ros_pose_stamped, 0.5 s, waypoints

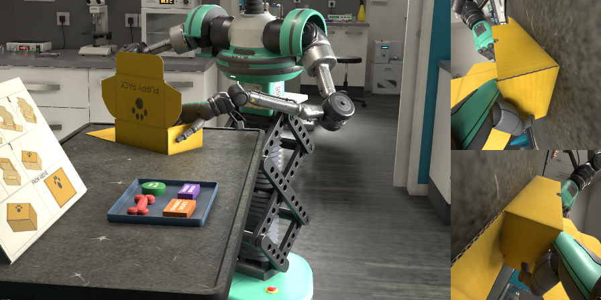R 568 -109 46, 90 1 -44, -1 100 1, 0, tips 17 36 107, 19 50 108, 6 45 63, -10 43 56, -22 42 51. L 578 101 44, 84 -4 -54, 6 100 1, 11, tips 15 -33 125, 21 -59 125, 4 -59 124, -12 -56 122, -28 -57 109. Base. Camera 2000 1317 484, -78 -57 -25, -59 81 2
right_pose: {position: {x: 0.5681, y: -0.1094, z: 0.0459}, orientation: {x: 0.001, y: 0.847, z: 0.007, w: 0.531}}
right_gripper: {position: 0.0000}
right_thumb: {thumb_x: 0.0169, thumb_y: 0.0360, thumb_z: 0.1074}
right_index: {index_x: 0.0193, index_y: 0.0496, index_z: 0.1080}
right_middle: {middle_x: 0.0063, middle_y: 0.0454, middle_z: 0.0627}
right_ring: {ring_x: -0.0103, ring_y: 0.0432, ring_z: 0.0557}
right_little: {little_x: -0.0219, little_y: 0.0416, little_z: 0.0508}
left_pose: {position: {x: 0.5784, y: 0.1010, z: 0.0438}, orientation: {x: 0.027, y: 0.878, z: -0.010, w: 0.478}}
left_gripper: {position: 0.0112}
left_thumb: {thumb_x: 0.0151, thumb_y: -0.0327, thumb_z: 0.1245}
left_index: {index_x: 0.0208, index_y: -0.0593, index_z: 0.1252}
left_middle: {middle_x: 0.0044, middle_y: -0.0586, middle_z: 0.1245}
left_ring: {ring_x: -0.0125, ring_y: -0.0559, ring_z: 0.1217}
left_little: {little_x: -0.0276, little_y: -0.0571, little_z: 0.1094}
base: {forward: 0.0000, left: 0.0000, turn_left: 0.000}

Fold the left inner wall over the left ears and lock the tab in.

right_pose: {position: {x: 0.5690, y: -0.1099, z: 0.0411}, orientation: {x: -0.001, y: 0.847, z: 0.005, w: 0.532}}
right_gripper: {position: 0.0003}
right_thumb: {thumb_x: 0.0204, thumb_y: 0.0574, thumb_z: 0.0929}
right_index: {index_x: 0.0239, index_y: 0.0321, index_z: 0.0926}
right_ring: {ring_x: -0.0105, ring_y: 0.0435, ring_z: 0.0556}
right_little: {little_x: -0.0212, little_y: 0.0408, little_z: 0.0516}
left_pose: {position: {x: 0.5792, y: 0.1013, z: 0.0411}, orientation: {x: 0.028, y: 0.875, z: -0.010, w: 0.484}}
left_gripper: {position: 0.0141}
left_thumb: {thumb_x: 0.0160, thumb_y: -0.0318, thumb_z: 0.1236}
left_index: {index_x: 0.0208, index_y: -0.0605, index_z: 0.1243}
left_middle: {middle_x: 0.0044, middle_y: -0.0596, middle_z: 0.1242}
left_ring: {ring_x: -0.0125, ring_y: -0.0588, ring_z: 0.1219}
left_little: {little_x: -0.0276, little_y: -0.0601, little_z: 0.1094}
base: {forward: 0.0000, left: 0.0001, turn_left: 0.001}
